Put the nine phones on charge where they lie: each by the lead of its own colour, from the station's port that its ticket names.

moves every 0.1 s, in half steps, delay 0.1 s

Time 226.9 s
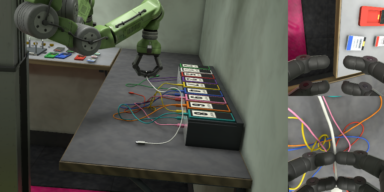C518 R510597602500600499400500499000t518492631i518506631m482508630r482492631e454558553 L433600756503591541503459591016t519516630i518484630m482484630r482515630e427564656

R506494604504512500500
R506488602506512499500
R506484602510512497500
R506480602512512497500
R506476602512512499500
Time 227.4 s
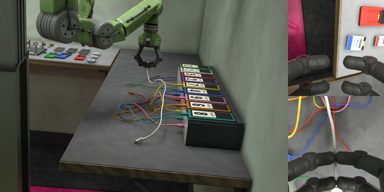C518 R512594631500600503401500510000t518492631i518506631m482508630r482492631e464555571 L433600756503591541503459591016t519516630i518484630m482484630r482515630e427564656

R508474602512512499500
R508474602512512497500
R508474602512512497500
R508476600512512497500
R508474600514512497500
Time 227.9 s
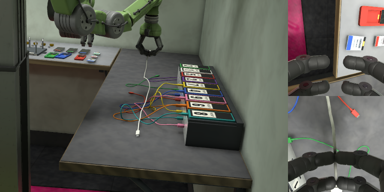C518 R514587660502599511402500522000t518492631i518506631m482508630r482492631e471549590 L433600756503591541503459591016t519516630i518484630m482484630r482515630e427564656

R505476594514512497500
R506478580512510495500
R506482562508508495500
R504488540506506497500
R504494516
